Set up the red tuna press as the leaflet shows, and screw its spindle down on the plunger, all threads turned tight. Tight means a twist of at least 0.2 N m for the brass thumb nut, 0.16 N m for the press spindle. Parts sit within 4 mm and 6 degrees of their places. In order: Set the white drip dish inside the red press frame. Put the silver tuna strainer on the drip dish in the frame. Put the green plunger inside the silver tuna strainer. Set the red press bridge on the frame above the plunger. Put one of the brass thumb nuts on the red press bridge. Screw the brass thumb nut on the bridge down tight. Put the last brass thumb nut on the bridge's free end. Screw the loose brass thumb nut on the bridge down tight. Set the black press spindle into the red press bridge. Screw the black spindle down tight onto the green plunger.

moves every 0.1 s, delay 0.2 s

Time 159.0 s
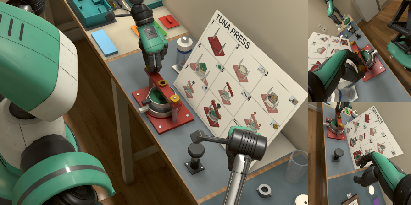C548 R548721404500600500523500597034t515522624i523571626m506571625r490540566l479539560e512706311 L496734503500600500454500589019t515470624i524436625m506435625r490460559l479460553e405683527

Lt501492498i500503499m500504499r499500500
L501500499500499500500t500501500i501500500m499500500r500501502l500501501
Li500499500m500499500
Lt500501500i500498500m500498500
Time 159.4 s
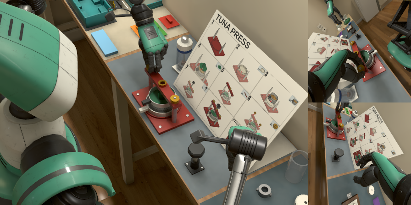C548 R548721404500600500523500597034t515522624i523571626m506571625r490540566l479539560e512706310 L496734503500600500454500589022t515472624i524435625m506435625r490460558l478460553e405683527

Lt500501500i500497500m500497500
Lt500502500i500497500m500497500
hold
hold
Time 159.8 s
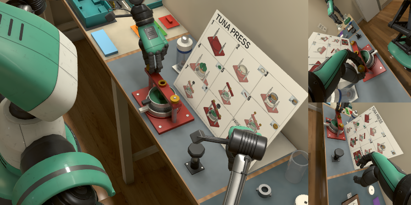C548 R548721403500600500523500597034t515522624i523571626m506571625r490540566l479539560e512706310 L496734503500600500453500588027t515474624i524432625m506432625r490460559l478461553e405683527

Lt500499500i500499501m501501500r500500505l501500505
L500499500500501500500t500493500i500505501m500507500r500499507l501500506
Lt500489500i500511500m500512500
Lt500497500i500503500m500501500l500500502
L500500500500502500500t501486495i499503498m500504497r500500499l500500499
